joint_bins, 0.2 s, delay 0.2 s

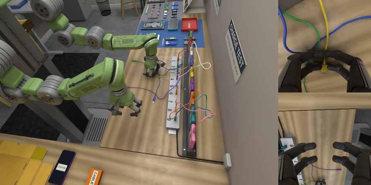R joints -1 -10 86 42 105 165 -74, 512 -192 157, 1 0 -100, -100 1 -1, 36, tips 18 -26 130, 18 26 130, -18 26 130, -18 -26 130. L joints -1 5 66 20 141 114 -151, 565 190 -3, -3 2 -100, -42 -91 -1, 0, tips 18 6 129, 18 -6 129, -18 -13 129, -18 14 130. Torso joints 678. Base. Camera 706 -532 756, -21 59 -78, 98 17 -14

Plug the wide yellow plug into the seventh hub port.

128 127 129 128 128 128 128 74 128 128 128 128 128 128 128 128 128 128 128 128 126 110 148 144 130 131 134 0 128 128 128 128 128 128 128 128 128 128 128 128 128 128 128 128
